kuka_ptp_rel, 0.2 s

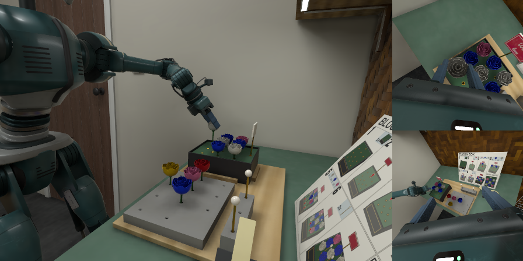R joints 67 63 -9 126 -85 89 30, 397 -232 492, 69 52 -50, 54 -83 -12, 110. L joints 83 57 -94 116 -136 90 102, 502 315 164, 49 40 -78, 64 -77 1, 43. Torso joints 413. Base. Camera 689 -475 322, -30 93 -23, 95 32 4

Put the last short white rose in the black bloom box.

L: PTP_REL {A1 -0.36, A2 -0.28, A3 -0.09, A4 -0.69, A5 -0.32, A6 -0.47, A7 -0.08}
L: GRIP(37.5)
